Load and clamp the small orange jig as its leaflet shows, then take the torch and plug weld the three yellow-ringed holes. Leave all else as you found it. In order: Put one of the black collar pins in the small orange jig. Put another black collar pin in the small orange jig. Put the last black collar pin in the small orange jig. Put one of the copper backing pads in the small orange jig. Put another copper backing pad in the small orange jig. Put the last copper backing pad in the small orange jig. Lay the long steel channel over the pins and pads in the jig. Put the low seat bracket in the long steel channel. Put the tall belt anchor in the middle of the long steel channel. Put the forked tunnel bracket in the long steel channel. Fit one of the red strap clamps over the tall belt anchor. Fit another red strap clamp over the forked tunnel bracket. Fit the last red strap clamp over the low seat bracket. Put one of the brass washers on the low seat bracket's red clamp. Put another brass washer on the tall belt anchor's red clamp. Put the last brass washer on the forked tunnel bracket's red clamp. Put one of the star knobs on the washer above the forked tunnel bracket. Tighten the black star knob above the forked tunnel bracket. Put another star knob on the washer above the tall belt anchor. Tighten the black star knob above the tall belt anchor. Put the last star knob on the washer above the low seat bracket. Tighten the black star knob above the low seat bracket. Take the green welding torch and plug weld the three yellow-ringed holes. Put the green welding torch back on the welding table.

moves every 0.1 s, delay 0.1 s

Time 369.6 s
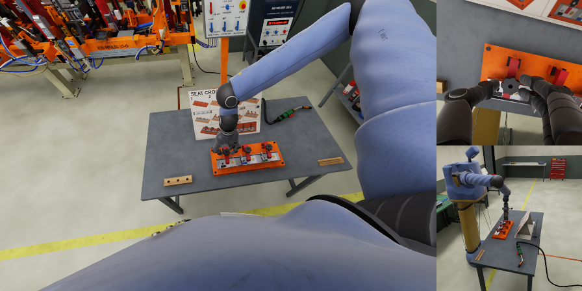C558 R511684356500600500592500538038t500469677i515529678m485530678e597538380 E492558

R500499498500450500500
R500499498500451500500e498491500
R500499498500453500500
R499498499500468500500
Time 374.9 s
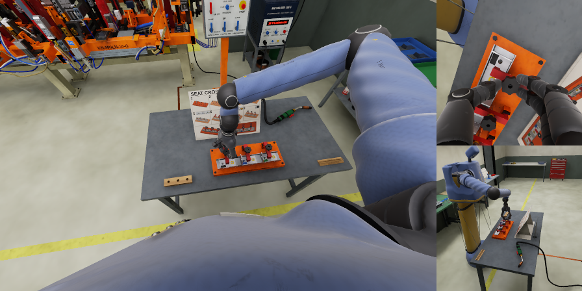C558 R512684355500600500445500584028t500474677i515523678m485525678e609562375 E492558

R500499499500457500500t500496499i500505500m500505500e503493500
R500499500500451500500t500496499i500505500m500502500
R500498500500450500500t500498500m500501500e502492500
R500499499500450500500
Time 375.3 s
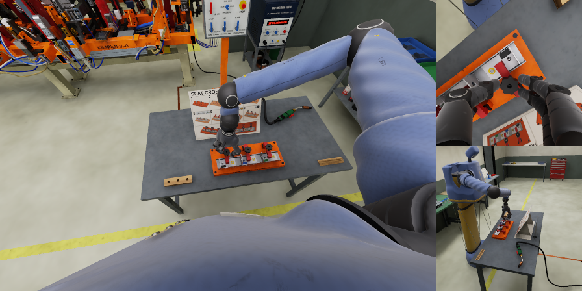C558 R512684355500600500409500541036t500470676i515528678m485529678e609559375 E492558

R500498500500450500500e501492500
R500499500500450500500
R499498500500451500500e501491501
R499499500500451500500
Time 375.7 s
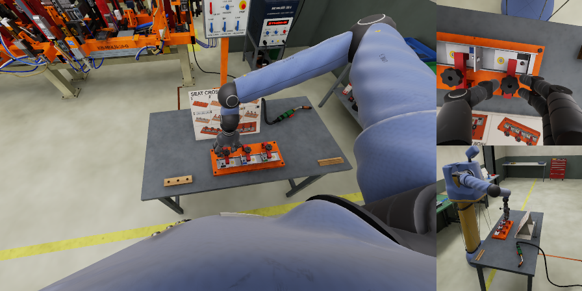C558 R512684356500600500405500470038t500469677i515529678m485529678e608556376 E492558

R499499500500450500500
R498498500500450500500e500492501
R498499499501450500500
R498499499501450500500e498490502
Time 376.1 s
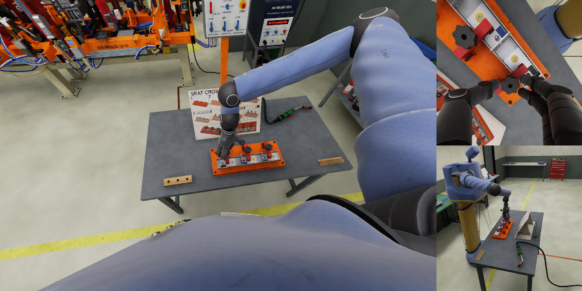C558 R512684356500600499448499414038t500469677i515529678m485529678e607553377 E492558

R499500499500450500500
R498498500500451500500
R499498499500451500500e499492501
R499498499500450500500
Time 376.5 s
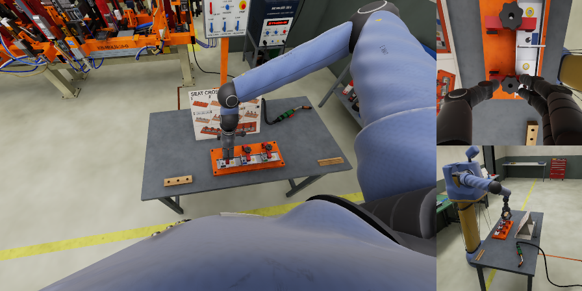C558 R512684356500600500518500402038t500469677i515529678m485529678e605550377 E492558

R498499498500450500500
R498499498500451500500e497493501
R498499498500450500500
R499498499500450500500e496489501
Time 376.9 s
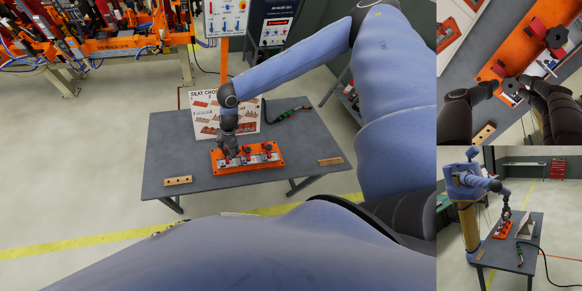C558 R511684356500600500579500438038t500469677i515529678m485529678e602546378 E492558

R499499498500450500500
R499498498500451500500
R499498498500451500500e500493500
R499499498500450501500e498490500
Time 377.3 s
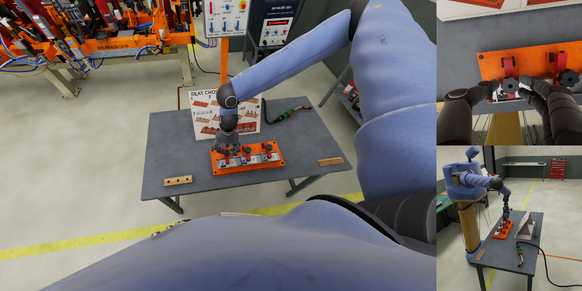C558 R511684356500600500600500506038t500469677i515529678m485529678e600542379 E492558

R499499498500450500500
R499498498500450500500
R500499498500450500500
R501499498500450500500e497490500
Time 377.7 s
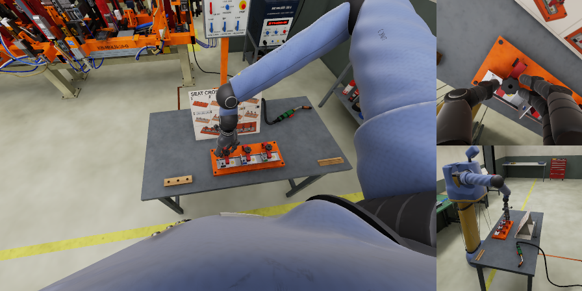C558 R511684356500600500570500571038t500469677i515529678m485529678e597538380 E492558

R500499498500455500500
R499498498500473500500
R499498499500490500500
hold
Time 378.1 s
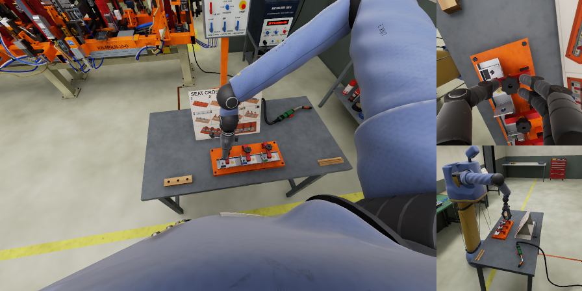C558 R511684355500600500518500598038t500469677i515529678m485529678e595535380 E492558

hold
R499499498500502500500t500506500i500495500m500495500
R499499498500503500500
R499499499500504500500t500506500m500495500
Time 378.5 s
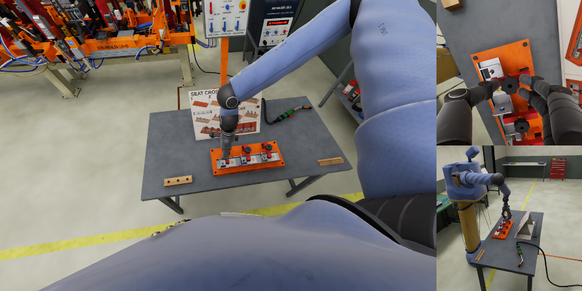C558 R511684355500600500517500598036t500470677i515529678m485529678e595535380 E492558

R499499499500507500500t500506500i500495500m500495500
R499499499500514500500t500501500i500495500m500499500
R499499499500522500500t500502499i500499500
R499499500500534500500t500509497i500495498m500493498e507506498
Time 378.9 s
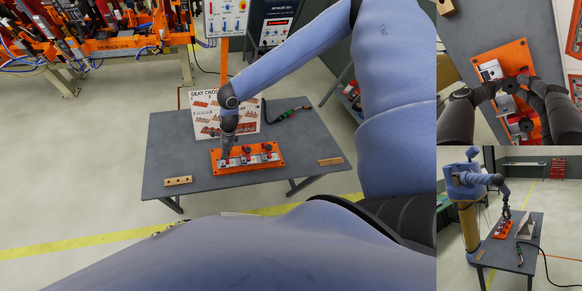C558 R511684355500600500529500596027t500475677i515524678m485525679e596536380 E492558

R499499500500543500500t500517493i500490496m500487495
R499499499500548500500t500522491i500486495m500483494
R499499500500549499500i500486495e507510499
R499499500500549499500
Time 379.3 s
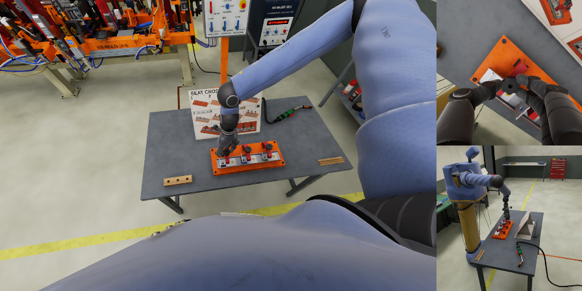C558 R511683356499600500576501565024t500476676i515523678m485524678e599538379 E492558

R499498500501549500500
R499498500501550500500e508509498
R500499499500549500500
R499498499500549500500
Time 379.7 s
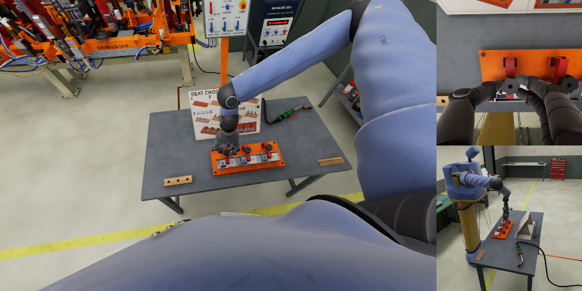C558 R511685356500600500600500498024t500476676i515523677m485524678e601544379 E492558

R500498499500549500500e509509497
R500498499500549500500
R499498499500549500500
R499498499500550500500e507508498
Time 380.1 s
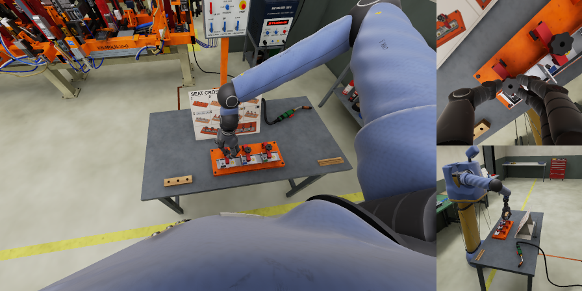C558 R511684356500600500575500433024t500476676i515523677m485524678e603546378 E492558

R500498498500550500500
R499498498500549500500
R499498498500549500500e508509497
R499498498500549500500
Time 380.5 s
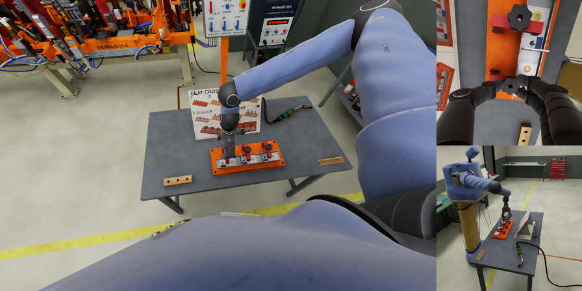C558 R512683356499600500512500401024t500476676i515523677m485524678e606549377 E492558

R499499498500549500500e506508497
R499498498500550500500
R498498498500549500500
R498499498500549500500e506506498
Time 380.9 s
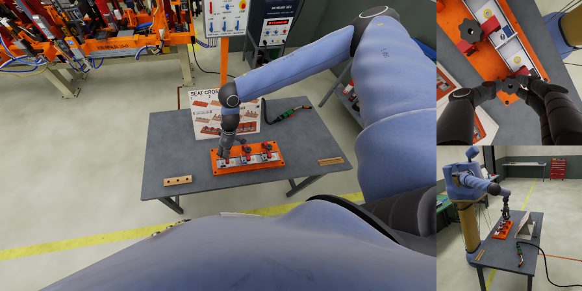C558 R512684356500600500444500417024t500476676i515522677m485524678e607553376 E492558

R498498498500549500500
R498498498500549500500
R498499498500549500500
R498498498500550500500e504508497
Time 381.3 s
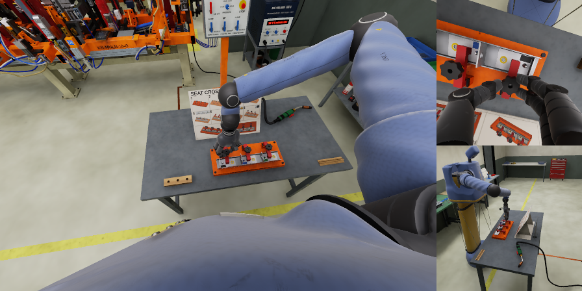C558 R512684356500600500403500474024t500476676i515522677m485524678e609556376 E492558

R497498498500550500500
R497499499500549500500e504505498
R497498499500549500500
R497498499500549500500
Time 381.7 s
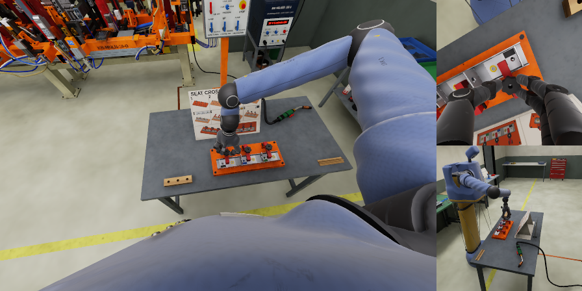C558 R512684355500600500410500544024t500476676i515522677m485524678e609560375 E492558

R497499499500545500500
R498498499500527500500e503503498
R498498499500510500500
hold
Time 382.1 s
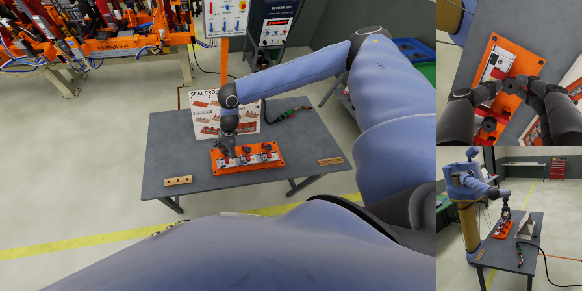C558 R512685355500600500450500587024t500476676i515522677m485524678e610563375 E492558

hold
R498498499500497500500t500514495i500490497m500489497
R498498499500495500500t500504499i500497499m500497499
R499498499500489500500t500499500i500501500m500501500
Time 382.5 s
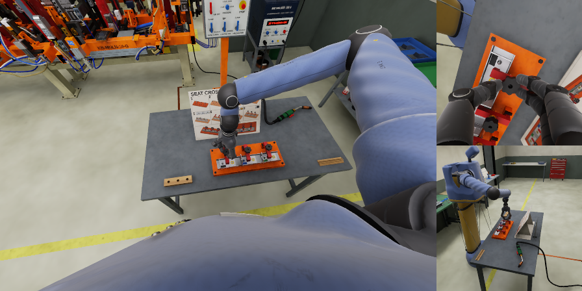C558 R512685355500600500451500587024t500476676i515522677m485524678e610562375 E492558

R499499499500481500500t500498500i500502500m500502500
R499499499501468500500t500497500i500503500m500504500e503495500
R500499500501457500500t500497500i500504500m500504500
R500498500500451500500t500497500m500504500
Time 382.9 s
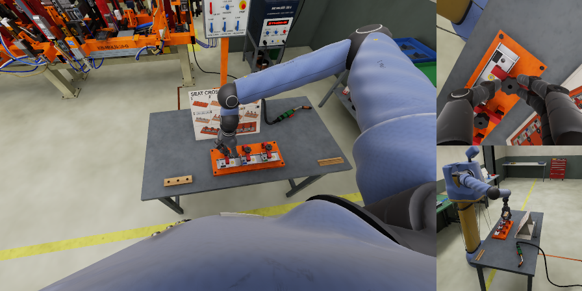C558 R512685355500600500429500570030t500473677i515525678m485526678e610561375 E492558

R500499500500450500500t500498499m500501500e501493500
R500499500500450500500
R500499499500450500500t500499500i500501500m500500499
R499498499500450500500i500501500m500501500e500493500
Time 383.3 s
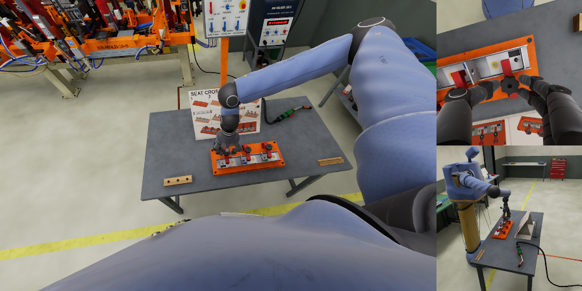C558 R512684356500600500400500506036t500470676i515528678m485529678e609558376 E492558

R499498500500451500500m500501500
R499498500501451500500i500501500e498490501
R499500500501450500500
R499499500500450500500
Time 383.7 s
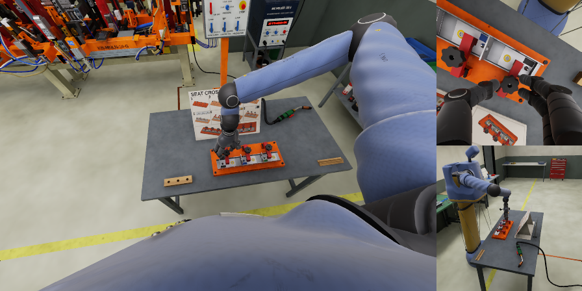C558 R512685356500600500421500439037t500469677i515529678m485529678e608555376 E492558

R498498500500451500500e499491501
R498499499500450500500
R498499499500450500500
R498498499500450500500
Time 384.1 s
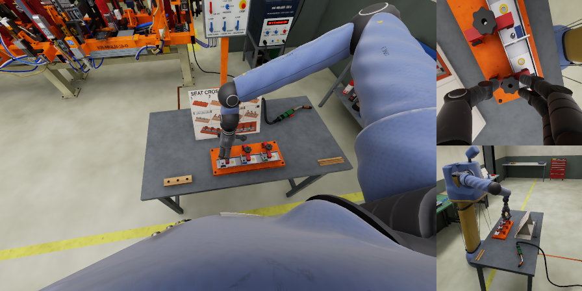C558 R512684356500600500482500402037t500469677i515529678m485529678e606551377 E492558

R499498499501450500500e497490502
R499499499501451500500
R499499499500451500500
R498499498500450500500e497492501
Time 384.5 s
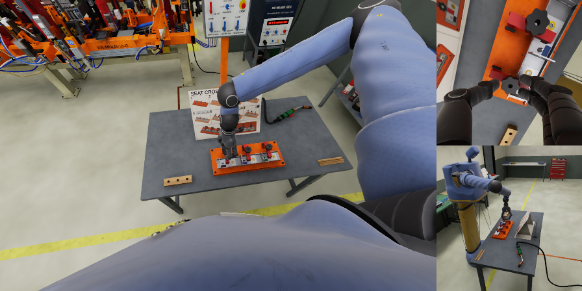C558 R512684356500600500552500414037t500469677i515529678m485529678e604547378 E492558

R498498498500450500500
R498498498500450500500
R499499498500451500500e499493500
R500499498500451500500
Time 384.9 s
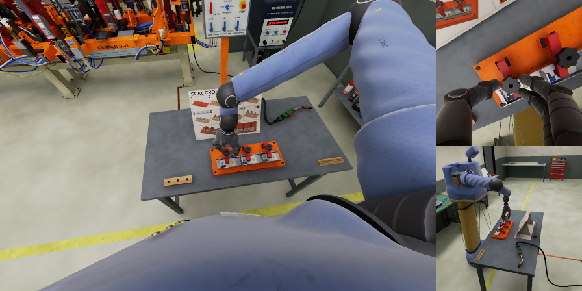C558 R511684356500600500596500471037t500469677i515529678m485529678e601544379 E492558

R500499498500450500500e496489501
R499498498500450500500
R499499498500450500500
R499500498500450500500
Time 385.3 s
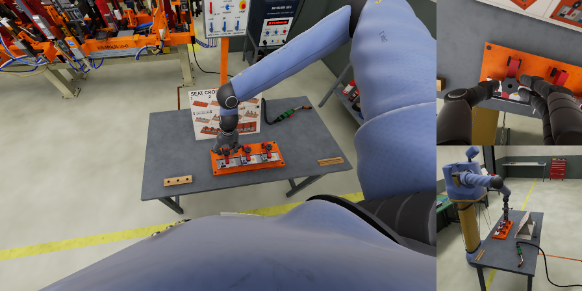C558 R511685356500600500591500541037t500469677i515529678m485529678e598540379 E492558

R500498498500450500500e498491500
R500498498500450500500
R500498498500455500500e498491500
R499499498500473500500
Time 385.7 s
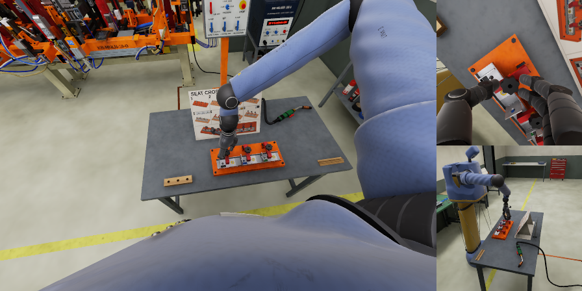C558 R511684355500600500540500591037t500469677i515529678m485529678e596536380 E492558

R499499499500490500500
hold
hold
R499498499500501500500t500505500i500496500m500496500
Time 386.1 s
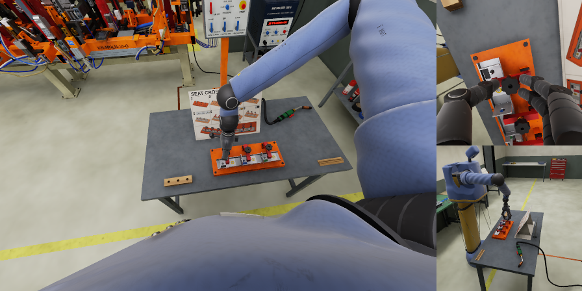C558 R511685355500600500517500599037t500469677i515529678m485529678e595535380 E492558

R499498499500503500500
R499499499500505500500t500505500i500496500m500496500
R499499499500507500500t500502500i500496500m500496500
R499499499500514500500t500499500i500496500m500499500
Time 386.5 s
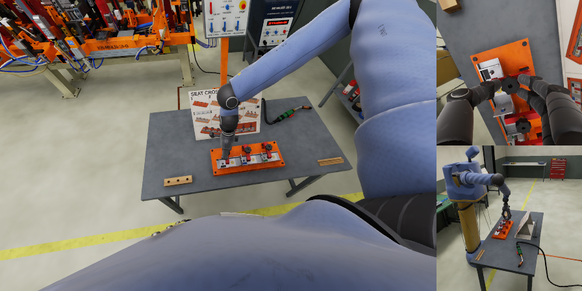C558 R511685355500600500521500598030t500473677i515526678m485526678e596536380 E492558

R499499499500522500500i500495500m500501500
R499499499500533500500t500505498i500498499m500497499e504505499
R499499499500543500500t500513496i500493497m500491497
R499499499501548500500t500520493i500488495m500485495
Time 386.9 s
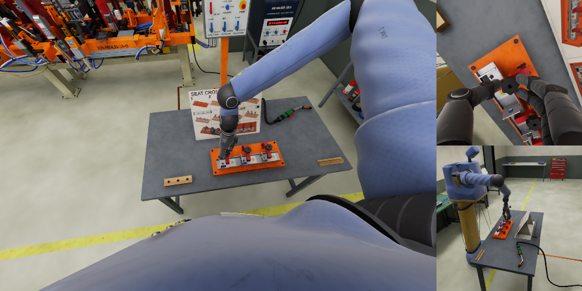C558 R511685355500600500550501587029t500473677i515523678m485526678e597537380 E492558

R499499499501550500500t500520492i500486495m500485495
R499499500500550500500t500519493i500485495m500485495e506510498
R499499500500549500500
R499498500500549500500
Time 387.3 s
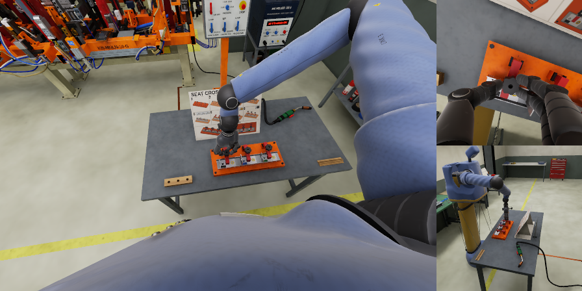C558 R511685356499600500594501533024t500476676i515522677m485524677e599542379 E492558

R500499499500549500500
R500499499500549500500e507509498
R500499499500549499500
R499499499500549500500
